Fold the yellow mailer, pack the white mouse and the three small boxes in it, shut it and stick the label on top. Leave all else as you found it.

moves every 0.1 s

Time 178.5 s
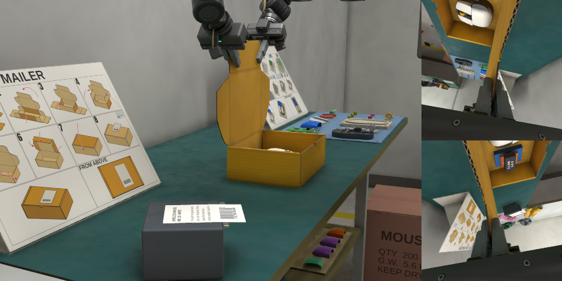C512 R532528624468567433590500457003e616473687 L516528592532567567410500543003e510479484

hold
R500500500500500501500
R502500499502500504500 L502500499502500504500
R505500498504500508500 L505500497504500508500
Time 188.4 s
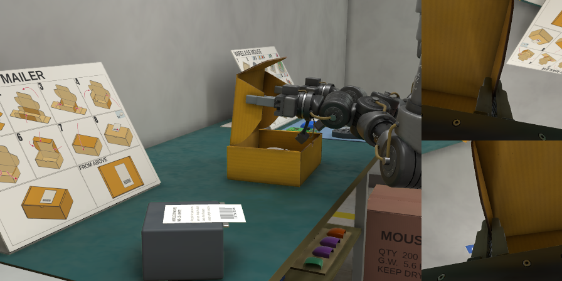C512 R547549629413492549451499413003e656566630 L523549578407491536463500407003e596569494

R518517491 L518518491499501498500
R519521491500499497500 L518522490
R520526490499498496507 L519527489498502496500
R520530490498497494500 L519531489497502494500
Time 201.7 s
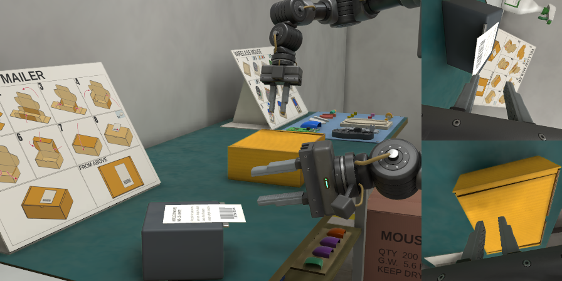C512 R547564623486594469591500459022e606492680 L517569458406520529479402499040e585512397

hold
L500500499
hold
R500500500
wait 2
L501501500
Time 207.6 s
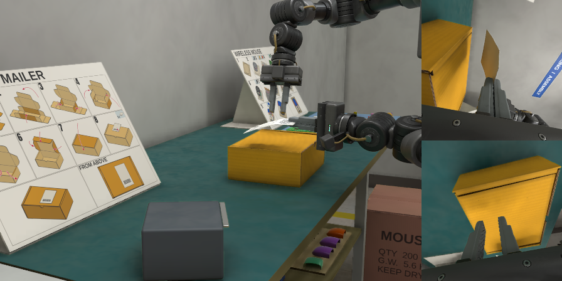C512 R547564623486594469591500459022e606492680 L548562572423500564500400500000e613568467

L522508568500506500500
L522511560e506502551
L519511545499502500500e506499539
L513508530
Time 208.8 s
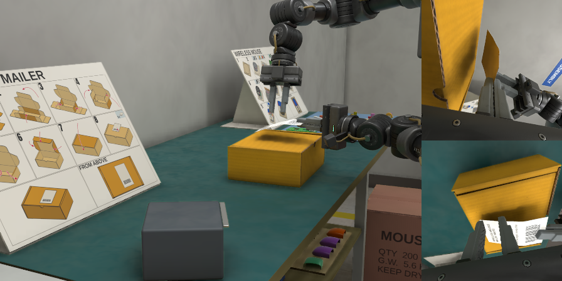C512 R547564622486594469591500459022e605493679 L558568600427500568500400500000e616569491

R489502474 L499511501
R486502470 L499512500500500499500
R486505469 L501512499498500495500
R488509472 L501511499496500491500
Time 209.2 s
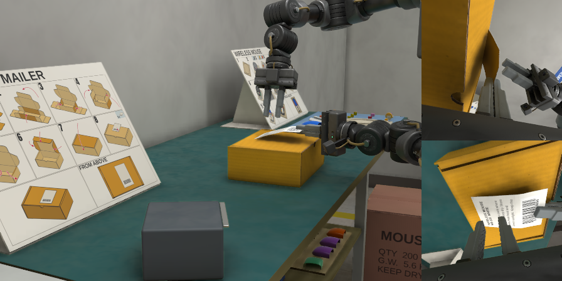C512 R541566610486594469591500458022e597495673 L558572600427504568496400502000e616569491

R492516479 L502509499495500489500
R495522487500501500500 L503509500495500489500
R498523494 L502505500
R499519498 L501502500498500497500
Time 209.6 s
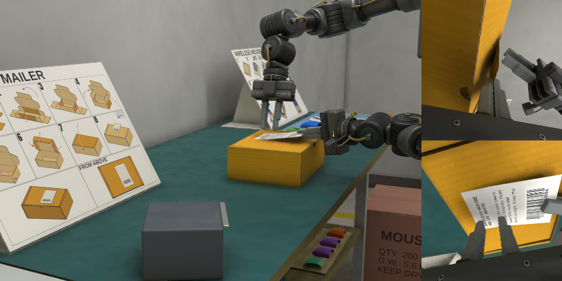C512 R539574605486594469591499458022e593500667 L559575600428516567484401507000e619568492

R500514500
R500511500
R500508500
R500505500
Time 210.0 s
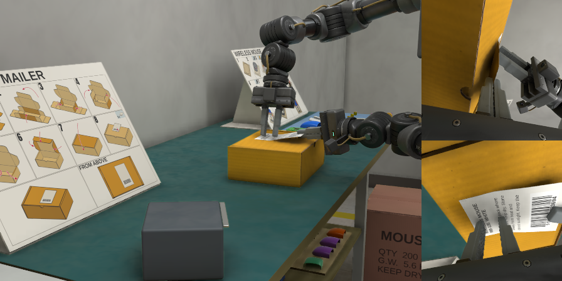C512 R539578605486594469591500458022e594503667 L559575600428517567484402508000e619568492

R500504500
hold
hold
L500498500500500500513
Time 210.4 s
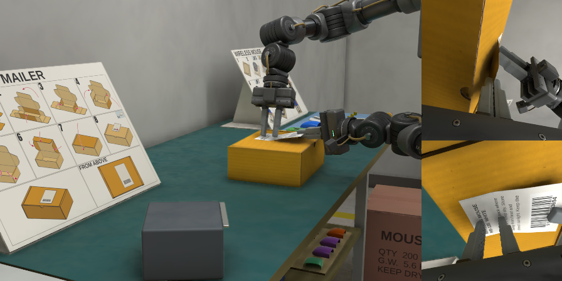C512 R539578605486594469591500458022e594503667 L559575600428517567484402508000e619568492

L500497500
L502496499
L504496498
L509497495
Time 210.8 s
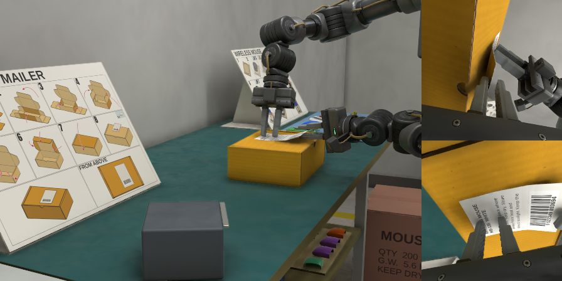C512 R539578605485594469591500457022e594503667 L560574599428517567484402508013e620568492

R500501500 L512497491
R503493499 L512494481501500501500
R507484497 L506490469501500502500
R517481492 L495487456502500504500
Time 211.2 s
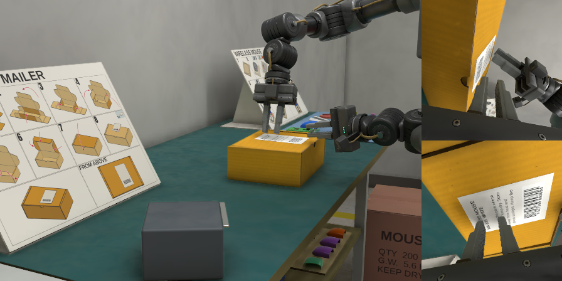C512 R541574605485594469590500457022e594502667 L564571590428516567485401507013e623568485

R526486487e506494508 L485486447503500506500
R532495484e507499507 L479487442503500506500
R530500485 L477486442503500506500
R523509489 L477486443503500506500
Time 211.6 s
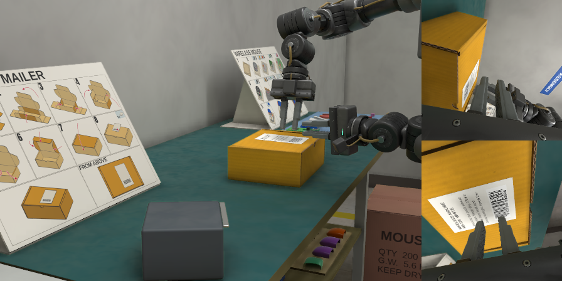C512 R553572599485594469590500457022e596501670 L556565568427507568493400503013e616567462

R513516494 L479487447503500506500
R506517498 L484490458502500505500e480486456
R502513499 L488493471502500504500
R500508500 L493496485
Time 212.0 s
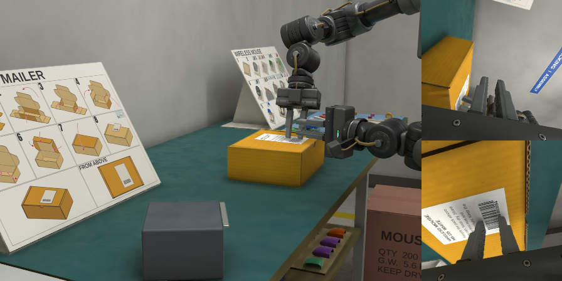C512 R555578598486594469591500458022e598505670 L550561552427501569499400500013e608562444

R499505500
hold
hold
hold
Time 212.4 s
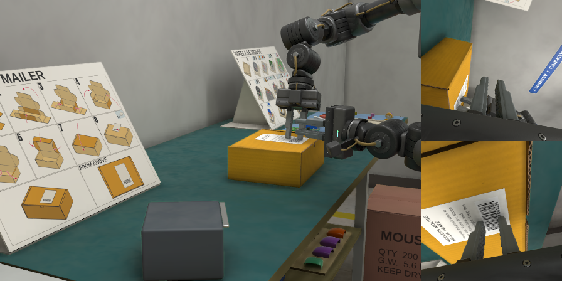C512 R555578598485594469591500458022e598506670 L550561552427500569500400500013e608561442

hold
hold
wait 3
R501484503 L499500500500500500540
R503467507 L499500500500500500540
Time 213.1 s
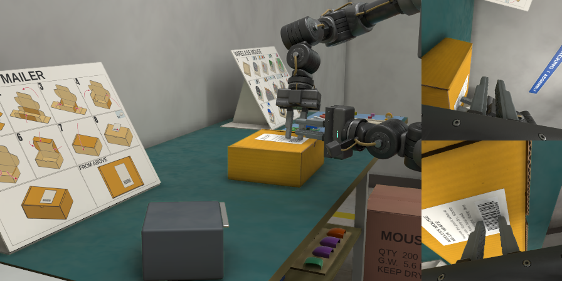C512 R555578598485594469591500458022e598505670 L549561552427500568500400500013e608561443

R509458518e507459520 L499500500500500500540
R518463529e519461526 L501500500500500500537
R523468539e532467531
R525473543e541477531
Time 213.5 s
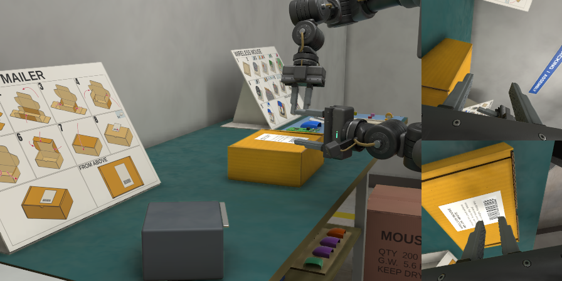C512 R561562608485594469590500457022e605491679 L549561551427500568500400500060e608561443

R525476543e543479528 L500500501
R523477540e541481523
R517482531e534486517
R511488520e522490510
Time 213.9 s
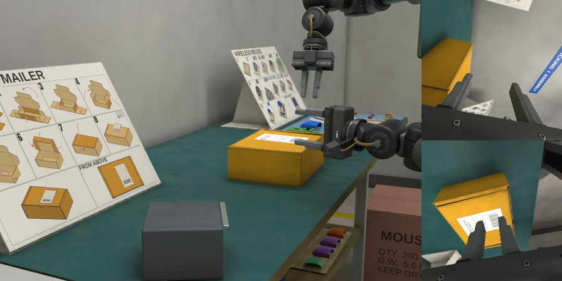C512 R570553624485594469590500457022e621484689 L549561552427500568500400500060e608561443

R505494510
hold
R500500500
hold
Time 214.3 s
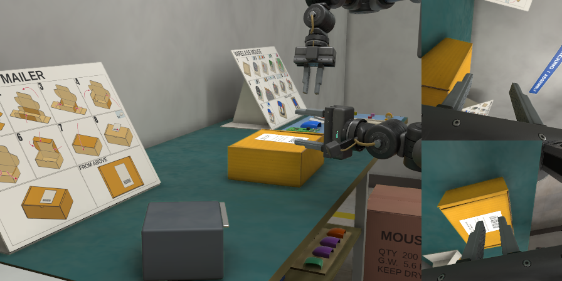C512 R571551627486594469591500458022e624482690 L549561552427500568500400500060e608561443

hold
hold
hold
L501500500
hold
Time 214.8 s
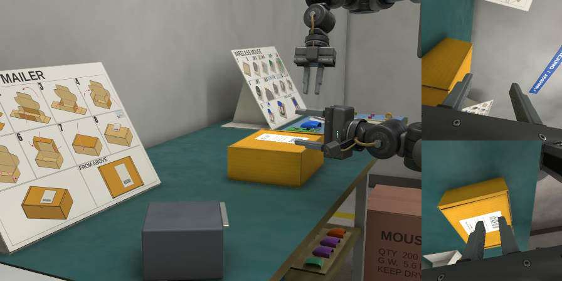C512 R571551626486594469591500458022e624482690 L549561552427500568500400500060e608561443

hold
L500499499
hold
hold
hold
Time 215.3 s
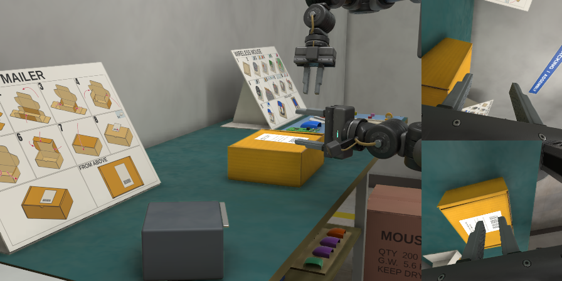C512 R571551626486594469591500458022e624482690 L549561552427500568500400500060e608561442

hold
hold
hold
hold
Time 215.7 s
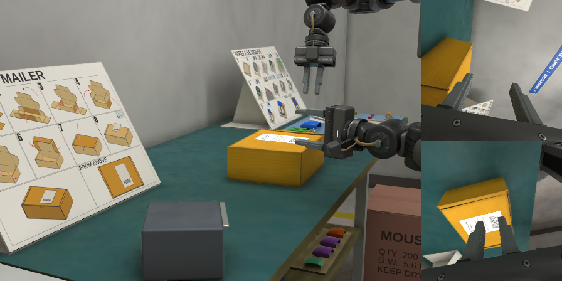C512 R571551626486594469591500458022e624482690 L549561552427500568500400500060e608561442

hold
hold
hold
hold
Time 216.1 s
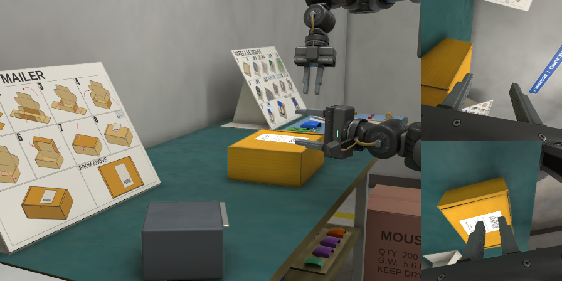C512 R571551626486594469591500458022e624482690 L549561552427500568500400500060e608561442

done
